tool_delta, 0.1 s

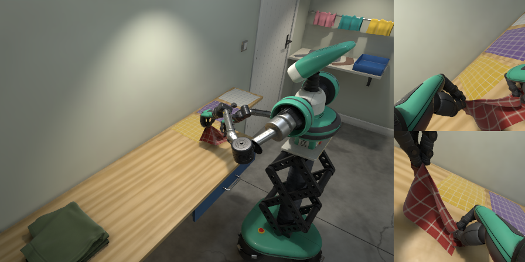R 184 1037 1513, -16 97 -19, -74 0 67, 0, tips 16 41 125, 22 50 126, 8 50 126, -13 47 122, -28 49 109. L 75 914 1436, -13 98 14, 65 19 -74, 0, tips 15 -38 125, 22 -51 126, 6 -49 126, -12 -47 122, -28 -49 109. Base. Camera 1924, 1 56 83, 100 -1 0

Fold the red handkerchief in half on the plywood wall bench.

R498501496t505541476i497477488m497489493r500501500l500500500 L500500500t506458476i496525487m499512493r500499500l500500500 B500500500
